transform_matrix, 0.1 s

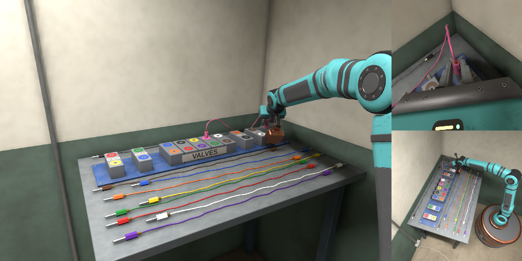R 878 -394 90, 64 -40 -66, -52 -85 1, 19. Base. Camera 11 512 452, 82 -48 -32, -50 -86 0
matrix: 0.563 -0.520 0.642 0.878 -0.337 -0.854 -0.396 -0.394 0.754 0.007 -0.656 0.090; gripper: 0.019
base: 0.000 0.000 0.000

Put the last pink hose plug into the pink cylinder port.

matrix: 0.569 -0.520 0.637 0.877 -0.342 -0.854 -0.392 -0.394 0.748 0.005 -0.664 0.093
